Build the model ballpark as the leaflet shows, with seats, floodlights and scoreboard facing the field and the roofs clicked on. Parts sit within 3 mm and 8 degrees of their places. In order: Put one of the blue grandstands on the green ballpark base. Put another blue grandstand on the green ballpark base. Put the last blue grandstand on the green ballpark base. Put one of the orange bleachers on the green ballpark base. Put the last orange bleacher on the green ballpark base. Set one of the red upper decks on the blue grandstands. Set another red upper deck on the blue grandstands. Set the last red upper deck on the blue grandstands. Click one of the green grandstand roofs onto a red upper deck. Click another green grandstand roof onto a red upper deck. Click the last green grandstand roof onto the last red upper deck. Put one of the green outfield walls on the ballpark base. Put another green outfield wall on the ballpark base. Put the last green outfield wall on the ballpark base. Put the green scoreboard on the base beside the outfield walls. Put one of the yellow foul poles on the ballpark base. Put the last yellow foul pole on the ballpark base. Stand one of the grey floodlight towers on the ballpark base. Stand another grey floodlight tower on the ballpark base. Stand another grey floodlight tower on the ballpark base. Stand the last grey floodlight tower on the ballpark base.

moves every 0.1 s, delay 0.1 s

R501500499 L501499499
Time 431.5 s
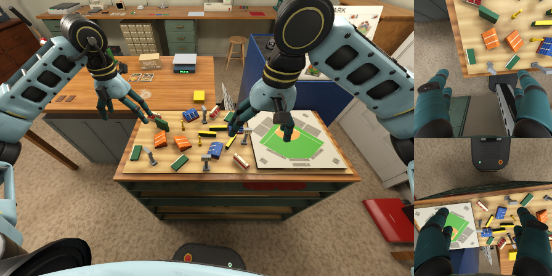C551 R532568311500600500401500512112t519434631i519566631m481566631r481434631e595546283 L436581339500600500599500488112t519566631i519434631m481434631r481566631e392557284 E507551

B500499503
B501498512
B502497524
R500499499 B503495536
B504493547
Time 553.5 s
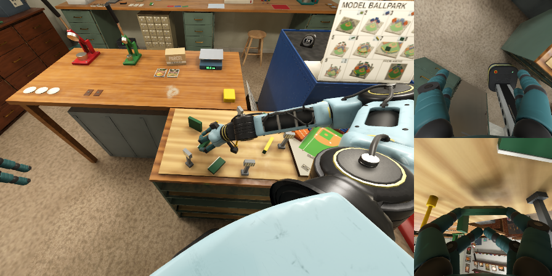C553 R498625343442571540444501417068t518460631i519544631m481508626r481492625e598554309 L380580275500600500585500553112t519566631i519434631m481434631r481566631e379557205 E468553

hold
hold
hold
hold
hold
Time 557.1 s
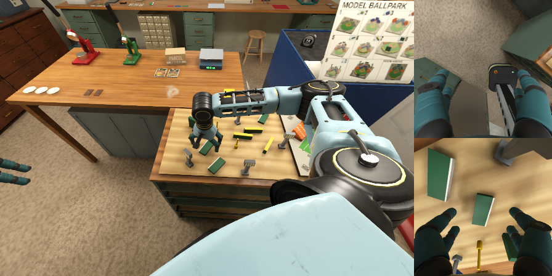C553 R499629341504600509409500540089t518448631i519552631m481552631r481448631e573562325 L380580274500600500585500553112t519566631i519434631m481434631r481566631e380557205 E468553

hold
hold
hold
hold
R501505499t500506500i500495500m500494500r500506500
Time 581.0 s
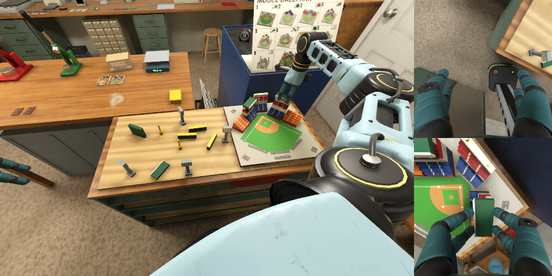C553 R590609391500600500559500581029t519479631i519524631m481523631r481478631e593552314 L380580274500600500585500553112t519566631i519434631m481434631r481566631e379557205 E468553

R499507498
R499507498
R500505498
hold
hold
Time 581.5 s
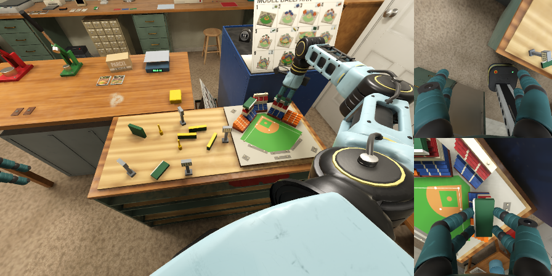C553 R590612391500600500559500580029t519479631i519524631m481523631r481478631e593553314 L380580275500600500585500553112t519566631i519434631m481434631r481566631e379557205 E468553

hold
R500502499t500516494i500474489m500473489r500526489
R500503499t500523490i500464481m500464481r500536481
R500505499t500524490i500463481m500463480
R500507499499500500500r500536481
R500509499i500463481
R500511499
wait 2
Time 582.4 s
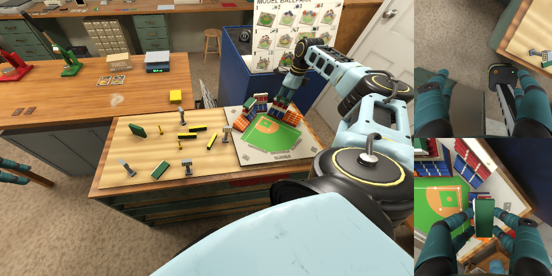C553 R590613391500600500560500580027t519480630i519523631m481523631r481479630e593553315 L380580275500600500585500553112t519566631i519434631m481434631r481566631e380557206 E468553

hold
R501504499t500512496i500480493m500480493r500519493
R501499499t500499500i500499500m500499500r500499500
R501497499t500498500i500502500m500502500r500498500
R500494499500499500500t500496500i500504500m500504500r500496500
R497484497500497500500t500489500i500510500m500510500r500490500
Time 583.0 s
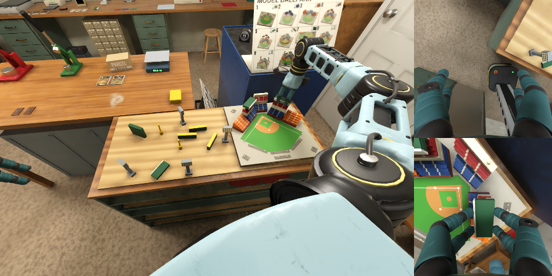C553 R590612391500600500559500580031t519478630i519525631m481524631r481477630e593553314 L380580275500600500585500553112t519566631i519434631m481434631r481566631e379557205 E468553

R491473493500493500500t500483501i500515500m500515500r500484501
R476467484500486500500t500487501i500510500m500511500r500488501
R461469475500478500500t500494500m500506500
R449475468500470500500t500499500i500501500
R442481464499465500500
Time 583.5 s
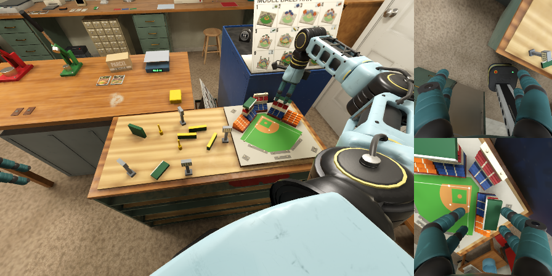C553 R583603387501600500548500588059t519462631i519538631m481537631r481463631e596550311 L380580274500600500585500553112t519566631i519434631m481434631r481566631e379557205 E468553

R439488462499461501500
R439492462499458501500
R439495462499456501500
R439497462499455501500
R439499462498455500500
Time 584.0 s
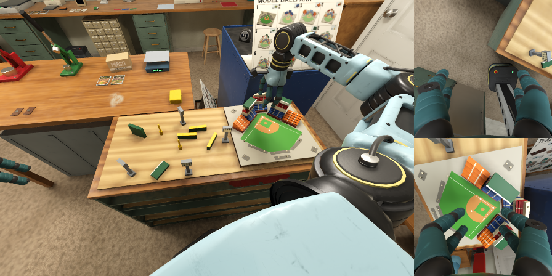C553 R559598373501600501495499600059t519462631i519538631m481538631r481463631e600549307 L380580275500600500585500553112t519566631i519434631m481434631r481566631e379557205 E468553

R439500462498455500500e488502513 Le500501501
R438501462499456501500e484502517
R438501461499457501500
R438502461499460501500
R439504462499464501500
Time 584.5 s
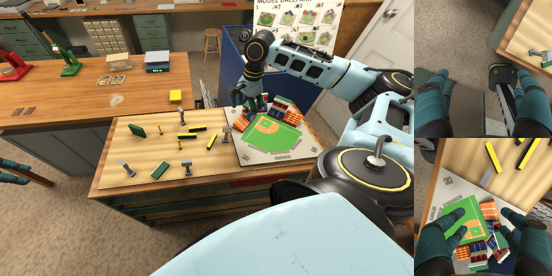C553 R534598358501600500437500577059t519462631i519538631m481538631r481463631e595550312 L380580275500600500585500553112t519566631i519434631m481434631r481566631e380557205 E468553

R444507465499470501500
R452509470500477501500
R469508480500486501500
R484504489
hold
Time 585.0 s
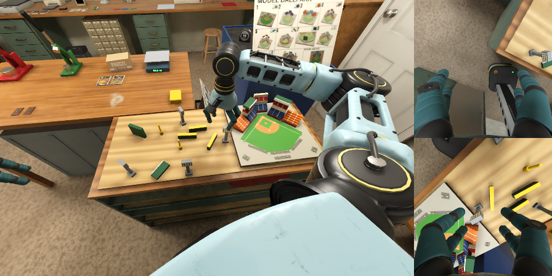C553 R512601345501600500411500546059t519462631i519538631m481538631r481463631e585553320 L380580274500600500585500553112t519566631i519434631m481434631r481566631e380557205 E468553

hold
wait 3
R501500499
hold
R501500500
R501500500
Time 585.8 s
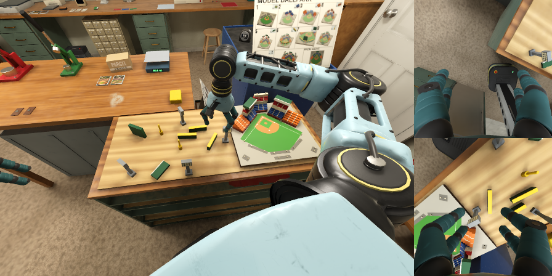C553 R511601344500600500410500544059t519462631i519538631m481538631r481463631e584554321 L380580274500600500585500553112t519566631i519434631m481434631r481566631e380557205 E468553

hold
hold
R490502493500491500500
R478504487500480500500
R465506480500466499500e471504515
R458507476500455500500e465505516
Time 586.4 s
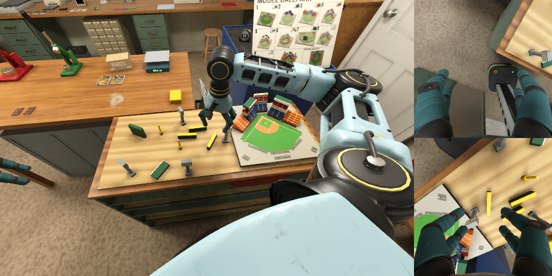C553 R508602342500600500407500536059t519462631i519538631m481538631r481463631e581555322 L380580274500600500585500553112t519566631i519434631m481434631r481566631e379557205 E468553

R455508475500447500500e460505516
R456508475500442500500
R459507476500440500500
R461507477500439501500
R462507478500438501500
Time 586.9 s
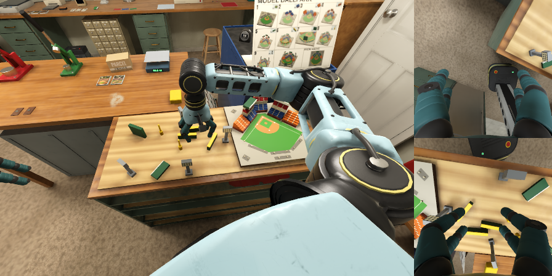C553 R490605333501600500407501464059t519462631i519538631m481538631r481463631e566557328 L380580274500600500585500553112t519566631i519434631m481434631r481566631e380557205 E468553

R463508479500438501500
R463509479500438500500e462502504
R464510479500438500500e462502502
R464512479500438501500e461502500
R464514480500439501500e463504498
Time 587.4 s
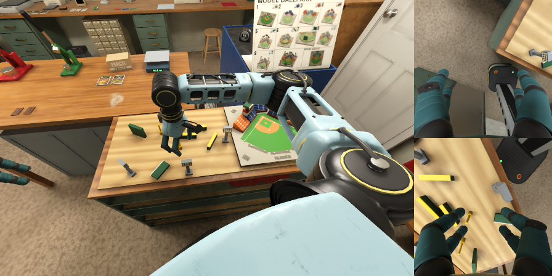C553 R475609324501600500469500405059t519462631i519538631m481538631r481463631e550559330 L380580274500600500585500553112t519566631i519434631m481434631r481566631e380557205 E468553

R464519480500439501500e462505496
R465523480500440501500
R468530482500443501500
R473535484500448501500
R481536489500457501500
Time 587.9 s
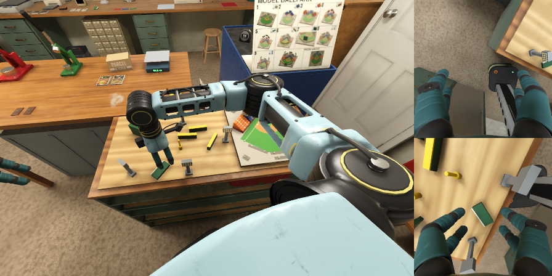C553 R460618317501600500553500415059t519462631i519538631m481538631r481463631e535561329 L380580274500600500585500553112t519566631i519434631m481434631r481566631e380557205 E468553

R490534493501467501500
R496523497501480502500
hold
R501504499500497501500
hold
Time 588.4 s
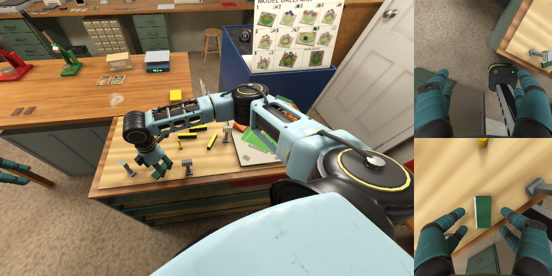C553 R454629314500600500584500446059t519462631i519538631m481538631r481463631e529566326 L380580274500600500585500553112t519566631i519434631m481434631r481566631e380557205 E468553

hold
hold
R502505500t500505500i500495500m500495500r500505500
R502511501
R502515501t500505500i500495500m500495500
R502515500t500505500i500495500m500495500r500505500
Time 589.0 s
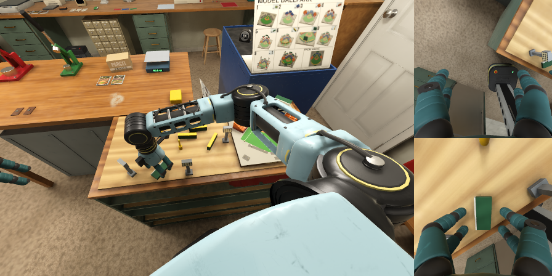C553 R454631314500600500585500447053t519466631i519535631m481535631r481465632e529566326 L380580274500600500585500553112t519566631i519434631m481434631r481566631e380557205 E468553

R502513500t500505500i500495500m500495500r500505500
R501509500t500505500i500495500m500495500r500506500
R501505500t500505500i500495500m500495500r500506500
Rt500505500i500495500m500495500r500506500
Rt500505500i500495500m500495500r500506500
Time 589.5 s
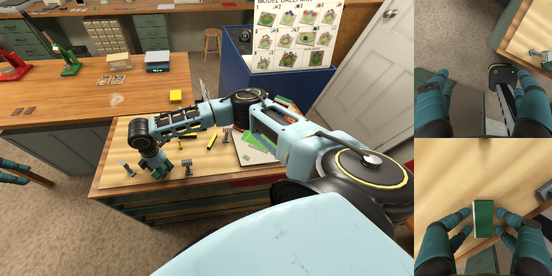C553 R454636314500600500585500447040t519472631i519529631m481529631r481472632e529569325 L380580274500600500585500553112t519566631i519434631m481434631r481566631e380557205 E468553

Rt500505500i500495500m500495500r500506500
Rt500505500i500495500m500495500r500506500
Rt500501500i500498500m500495500r500506500
Rt500501499m500498499r500503499
Rt500505498i500491497m500492497r500509497
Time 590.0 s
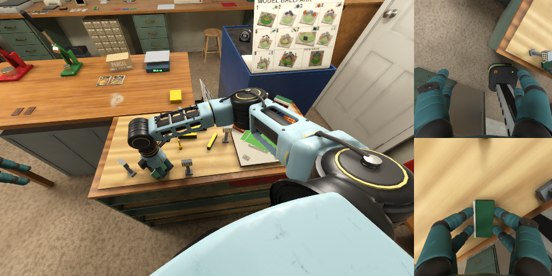C553 R454636314499600500585501447031t519478631i519525632m481524632r481476632e529569326 L380580275500600500585500553112t519566631i519434631m481434631r481566631e380557205 E468553

Rt500510497i500485496m500486496r500515495
Rt500512496i500481494m500482494r500518493
Rt500511497i500483495r500517494
hold
R502493500500502500500
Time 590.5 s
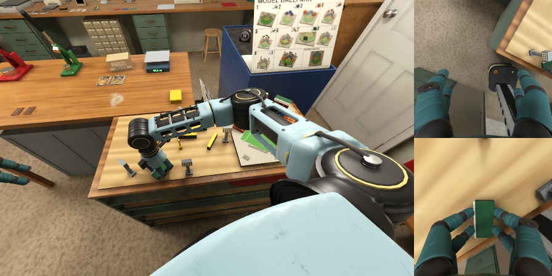C553 R454636314500600500585500447029t519479630i519524631m481523631r481478631e529569326 L380580275500600500585500553112t519566631i519434631m481434631r481566631e380557205 E468553

R503479501500507500500
R509462505500515500500
R517449512500525500500e519476511
R529445520500533500500e529475512
R539448529500541500500
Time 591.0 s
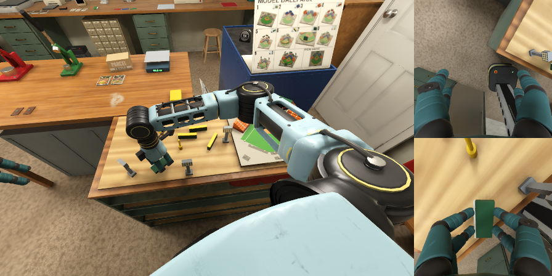C553 R459622317499600501569501428029t519479630i519524631m481523631r481478631e535562329 L380580274500600500585500553112t519566631i519434631m481434631r481566631e380557205 E468553

R547457535500546500500
R551466539499550499500
R553474540499552499500
R554480540499554499500
R554485540500555499500
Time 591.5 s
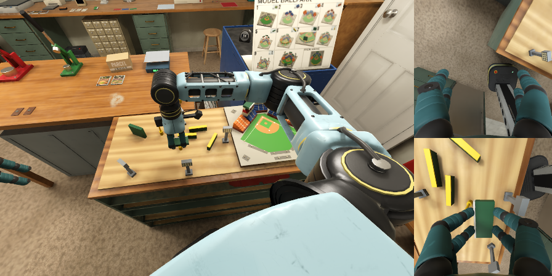C553 R476609331499600500514501401029t519479630i519524631m481523631r481478631e551558330 L380580274500600500585500553112t519566631i519434631m481434631r481566631e380557205 E468553

R553489540500556499500
R553492539500556499500e540493491
R552493539500557499500e537491490
R552495538500557499500
R551496538500557500500
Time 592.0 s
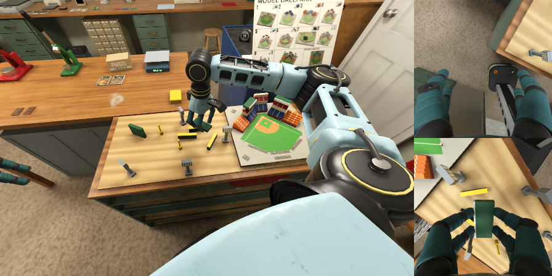C553 R497604348500600500438500421029t519479630i519524631m481523631r481478631e570555327 L380580274500600500585500553112t519566631i519434631m481434631r481566631e380557205 E468553

R551498538500557500500
R551499538500557499500
R551499538500556499500
R551499539501556499500
R552500539501556499500
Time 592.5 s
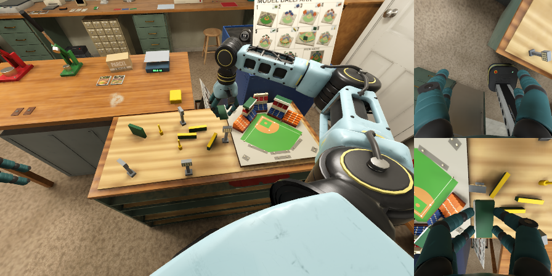C553 R518604364500600499400500492029t519479630i519524631m481523631r481478631e581553322 L380580274500600500585500553112t519566631i519434631m481434631r481566631e380557205 E468553

R553500539501555500500
R554500540501554500500
R555500541501553500500e502496500
R556501542501552499500
R558501544501550499500
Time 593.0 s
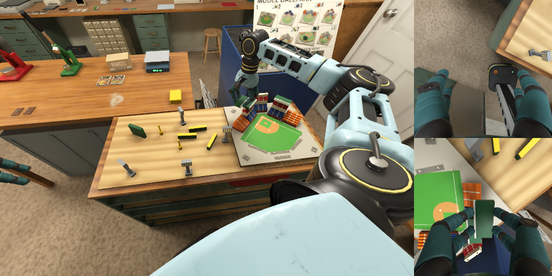C553 R540604381500600499424500565029t519479630i519524631m481523631r481478631e586553319 L380580274500600500585500553112t519566631i519434631m481434631r481566631e380557205 E468553

R557502543501546499500
R555503541501540499500
R548505536501532499500
R539507529501524499500
R527506519501516499500
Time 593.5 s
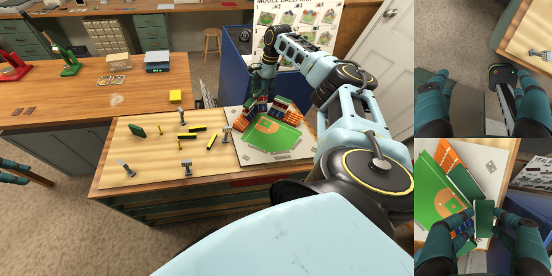C553 R563606398499600498474501597029t519479630i519524631m481523631r481478631e579552323 L380580274500600500585500553112t519566631i519434631m481434631r481566631e379557205 E468553

R514504510
hold
hold
R500499499501500499500
hold
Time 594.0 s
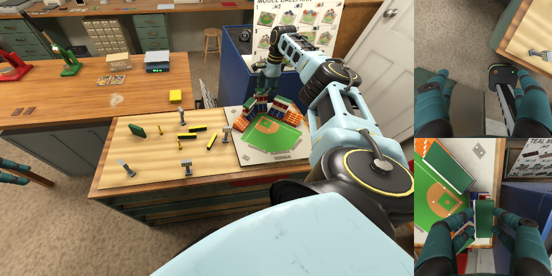C553 R568607402500600499484501599029t519479630i519524631m481523631r481478631e573553326 L380580274500600500585500553112t519566631i519434631m481434631r481566631e380557205 E468553

hold
R499504498
R499508498
R499509498
R499508499
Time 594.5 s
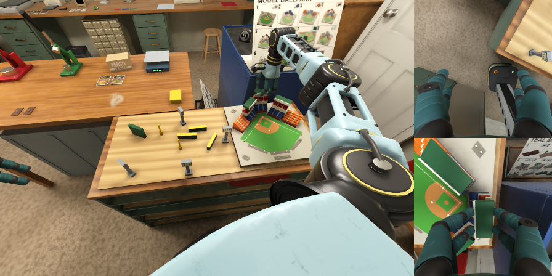C553 R568609402500600499484501599029t519479630i519524631m481523631r481478631e573553326 L380580274500600500585500553112t519566631i519434631m481434631r481566631e380557205 E468553

R499507499
R500507498
R500505498
hold
hold
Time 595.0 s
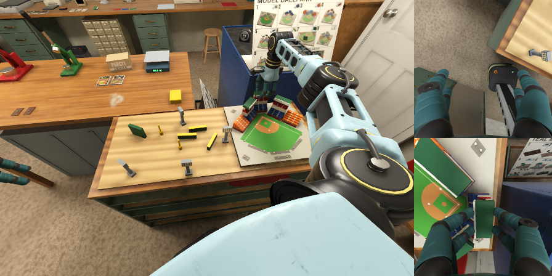C553 R568612403500600500484500599029t519479630i519524631m481523631r481478631e573554326 L380580274500600500585500553112t519566631i519434631m481434631r481566631e380557205 E468553

hold
R500502499t500512496i500478492m500479492r500519493
R500504499t500520492i500467485m500468485r500531486
R501506499t500524490i500463481m500463481r500536482
R501508499i500463481
R501510499m500463481
R501511499t500523490
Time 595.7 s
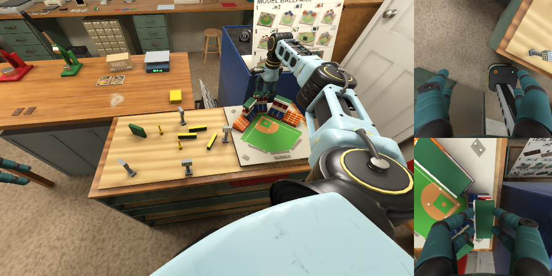C553 R568612403500600500484500599027t519480630i519523631m481522630r481479631e572555327 L380580275500600500585500553112t519566631i519434631m481434631r481566631e380557206 E468553

R501512499r500536480
hold
hold
hold
R501504500t500512496i500480493m500480493r500519493
R501499500t500500501i500501500m500499500r500500501
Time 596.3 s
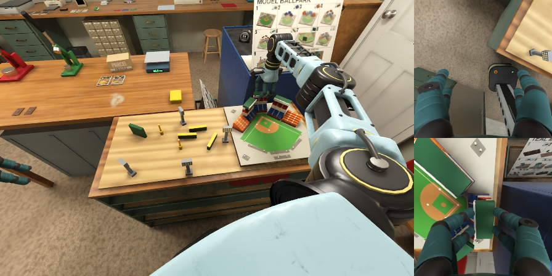C552 R568613404500600500484500599027t519480630i519524631m481523630r481480630e572555328 L380581275500600500585500553112t519566631i519434631m481434631r481566631e380557206 E468553

R501497500t500498500i500502500m500502500r500498500
R501494499t500496500i500504500m500504500r500496500
R501483498t500491500i500508500m500508500r500491500
R500468498500499500500t500489500i500509500m500509500r500490500
R499449497500497500500t500493500i500504500m500505500r500493500
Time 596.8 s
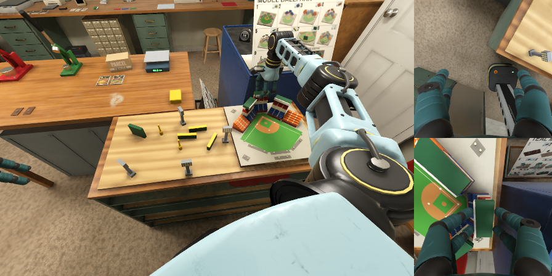C553 R568611402500600499484501599037t519475630i519528631m481527631r481475631e573554326 L380580274500600500585500553112t519566631i519434631m481434631r481566631e380557205 E468553

R496437495500494499500t500497500
R490429489500491499500e504472497
R482429482500488498500t500500501
R470442469500485498500
R458458458500483498500
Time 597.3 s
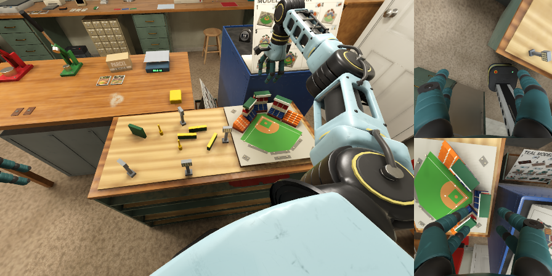C553 R565587400501600500475500597048t519468631i519532631m481532631r481468631e575545325 L380580274500600500585500553112t519566631i519434631m481434631r481566631e380557205 E468553

R449476450500481498500
R444488446500480498500
R441496444500479498500
R440499442500478499500
R440500442499477499500e499500500
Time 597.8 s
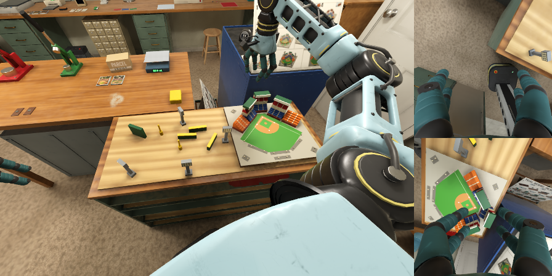C553 R543576380505600504448500585048t519468631i519532631m481532631r481468631e585545320 L380580274500600500585500553112t519566631i519434631m481434631r481566631e380557205 E468553

R441500442499477499500
R441501443499478499500
R441504443500478499500
R445517447500479500500
R452533453500480500500
